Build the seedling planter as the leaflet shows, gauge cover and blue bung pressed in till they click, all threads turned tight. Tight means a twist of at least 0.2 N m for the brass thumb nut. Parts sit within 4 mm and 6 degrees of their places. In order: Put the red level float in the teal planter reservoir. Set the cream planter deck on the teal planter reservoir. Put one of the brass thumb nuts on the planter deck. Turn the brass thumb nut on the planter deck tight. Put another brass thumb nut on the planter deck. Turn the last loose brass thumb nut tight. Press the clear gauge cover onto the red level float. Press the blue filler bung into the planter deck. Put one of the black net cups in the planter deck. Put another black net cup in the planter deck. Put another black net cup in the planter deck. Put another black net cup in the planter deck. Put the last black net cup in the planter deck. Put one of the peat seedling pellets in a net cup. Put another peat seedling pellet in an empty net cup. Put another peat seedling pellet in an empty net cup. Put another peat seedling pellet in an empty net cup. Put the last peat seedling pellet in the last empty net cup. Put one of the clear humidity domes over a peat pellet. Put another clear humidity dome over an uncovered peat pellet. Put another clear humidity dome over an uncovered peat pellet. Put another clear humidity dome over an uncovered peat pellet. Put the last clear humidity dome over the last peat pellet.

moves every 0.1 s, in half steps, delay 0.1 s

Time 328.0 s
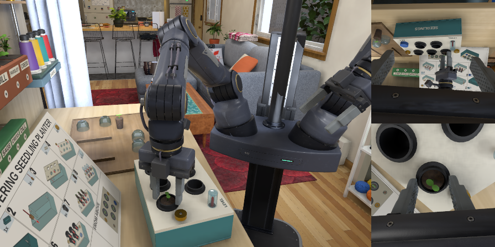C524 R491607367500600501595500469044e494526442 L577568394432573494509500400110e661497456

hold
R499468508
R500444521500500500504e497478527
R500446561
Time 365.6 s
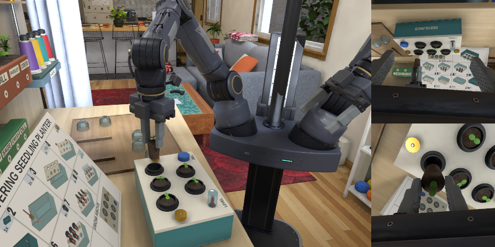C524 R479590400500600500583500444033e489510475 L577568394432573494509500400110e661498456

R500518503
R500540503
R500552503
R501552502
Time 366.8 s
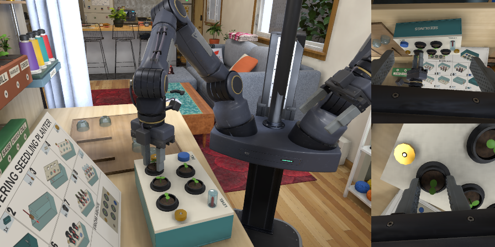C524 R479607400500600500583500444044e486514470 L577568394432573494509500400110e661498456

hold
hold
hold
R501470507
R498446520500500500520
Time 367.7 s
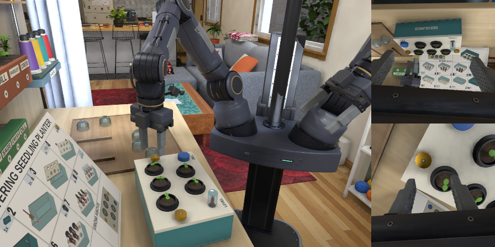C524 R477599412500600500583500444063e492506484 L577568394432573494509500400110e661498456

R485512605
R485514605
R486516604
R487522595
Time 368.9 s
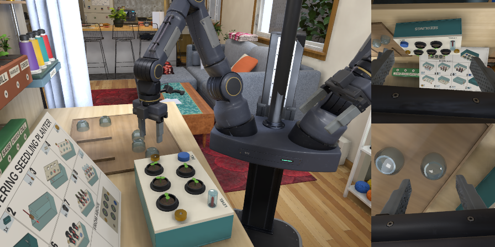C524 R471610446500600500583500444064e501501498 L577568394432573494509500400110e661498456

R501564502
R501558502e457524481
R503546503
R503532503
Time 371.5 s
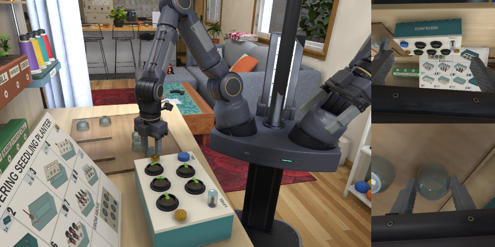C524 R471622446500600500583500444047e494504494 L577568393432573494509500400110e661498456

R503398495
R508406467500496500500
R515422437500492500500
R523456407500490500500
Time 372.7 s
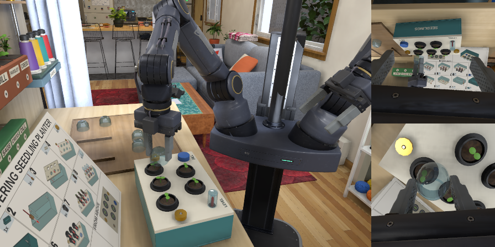C524 R484599395500600501592500460047e487514469 L577568393432573494509500400110e661498456

R529496383498488501500
R523498407498490501500
R518498429498492501500
R508498464
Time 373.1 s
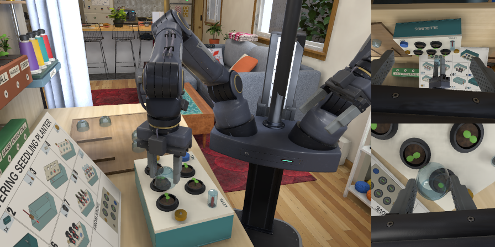C524 R490598370500600501595500468047e490526445 L577568393432573494509500400110e661498456

hold
R498498501
hold
R500502500
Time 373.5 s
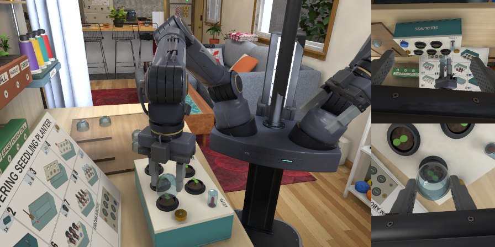C524 R491598367500600501595501469047e491527444 L577568394432573494509500400110e661498456

R500516503499498498500
R500528503
R500522503500500500500
R501508502
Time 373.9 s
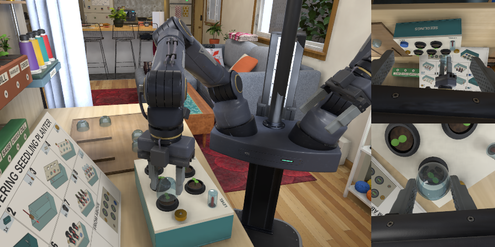C524 R491602367500600500595500470047e490528444 L577568394432573494509500400110e661498456

hold
hold
hold
R500502503
R501506502
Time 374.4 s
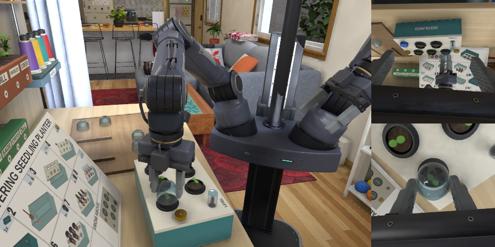C524 R491603367500600500595500469047e490528444 L577568394432573494509500400110e661498456

R501508502
R501508502
R500508503
R500508503
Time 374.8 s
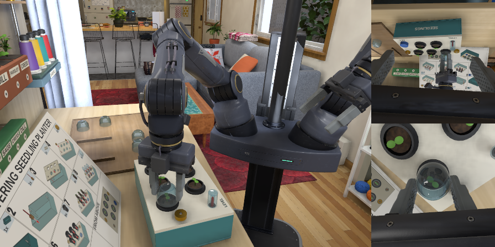C524 R491605367500600500595500469047e490529443 L577568393432573494509500400110e661498456

R501508502
R501508502
hold
hold
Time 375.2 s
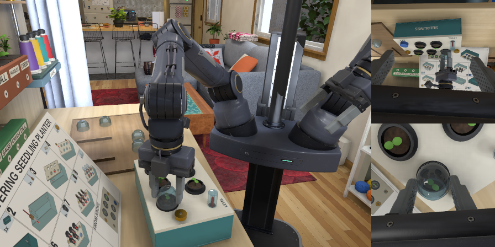C524 R491607367500600500595500469047e490529443 L577568394432573494509500400110e661498456

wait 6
R500498503500500500513
hold
hold
R501498502
hold
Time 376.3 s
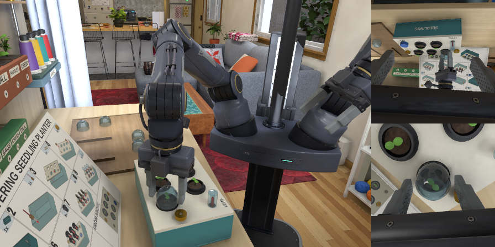C524 R491606367500600501595500469060e490529443 L577568394432573494509500400110e661498456

hold
R501482504
R499452508
R492436531500500500504
R478446566
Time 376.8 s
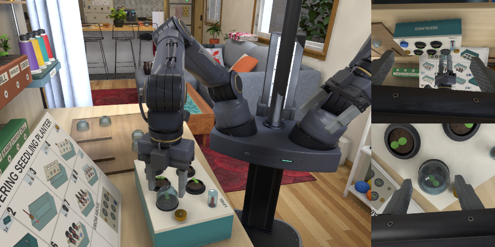C524 R490599369500600501595500470060e490526446 L577568393432573494509500400110e661498456

R464472602
R460500619
R458516623
R458522626
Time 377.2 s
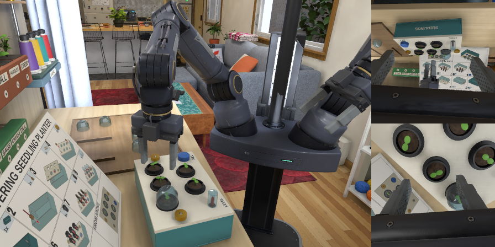C524 R482597391500600500595500469064e487515466 L577568394432573494509500400110e661498456

R458520626
R459522627500500500500
R459520627
R459520625
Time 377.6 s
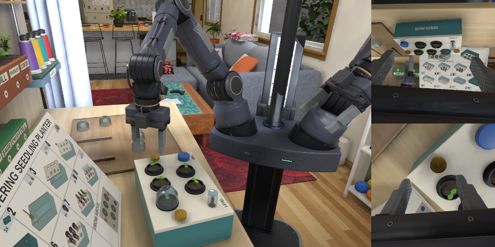C524 R473602417500600500595500469064e490507485 L577568394432573494509500400110e661498456

R459520625
R458522626
R460520622
R459520625500500500500
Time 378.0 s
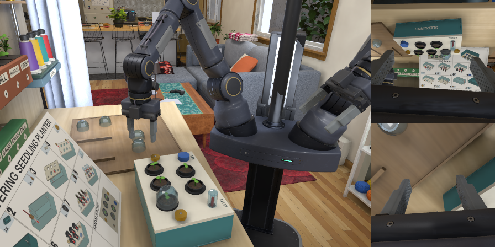C524 R465606439500600500595500469064e495503494 L577568394432573494509500400110e661498456

R466518611
R472514587
R482508555
R492502525
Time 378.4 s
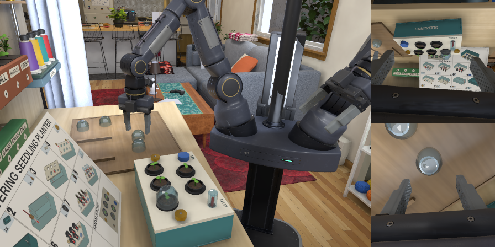C524 R458610460500600500595500469064e501501501 L577568394432573494509500400110e661498456

hold
R501498502
hold
R501512502
R502538499
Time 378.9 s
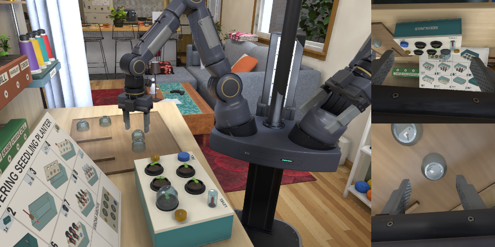C524 R457610461500600500595500470064e502500501 L577568394432573494509500400110e661498456

R503558497
R503562500e454524492
R501554502
R501540502
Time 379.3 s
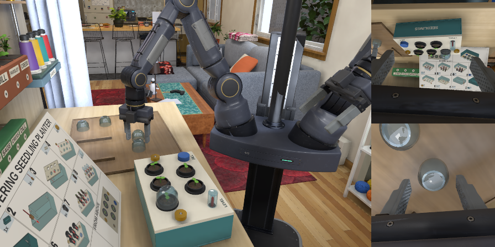C524 R457622461500600500595500469064e495504499 L577568394432573494509500400110e661497456

R503524500
hold
hold
R501498502
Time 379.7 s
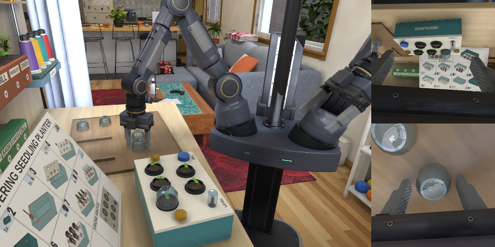C524 R457626461500600500595500469064e490507498 L577568394432573494509500400110e661497456

R501498502500500500497
R501498502500500500496
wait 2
R501500502500500500497
hold
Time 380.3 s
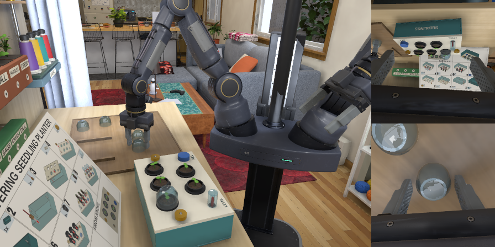C524 R457626461500600500595500470058e490506498 L577568394432573494509500400110e661497456

R501498502500500500497
hold
R501498502500500500497
hold
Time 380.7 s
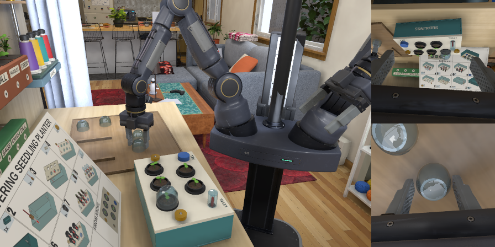C524 R457626461500600500595500470052e490506498 L577568394432573494509500400110e661497456

R501500502500500500497
hold
R503498500500500500497
hold
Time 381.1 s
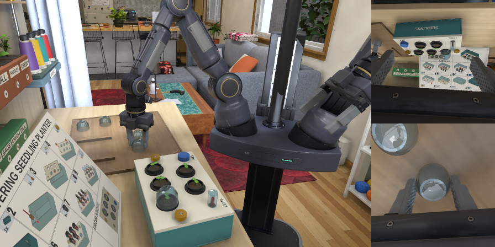C524 R457626461500600500595500469048e490507498 L577568394432573494509500400110e661497456

hold
hold
R501466502
R502430499
R510404484
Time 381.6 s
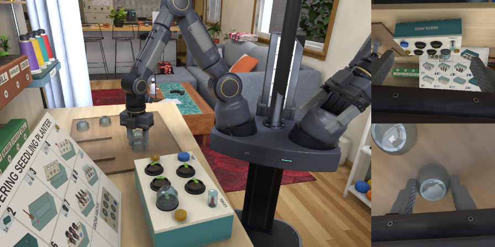C524 R457624461501600500595500469047e491506498 L577568394432573494509500400110e661497456

R524404464
R545428432
R560456404
R570474388
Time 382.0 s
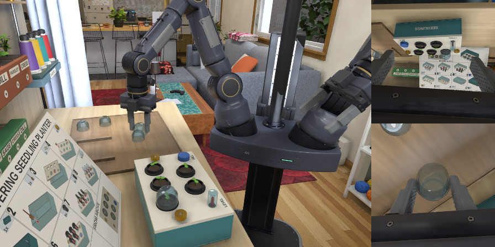C524 R464605451500600500595500470047e502500500 L577568394432573494509500400110e661497456

R571482386
R573482385
R571482386
R570482388
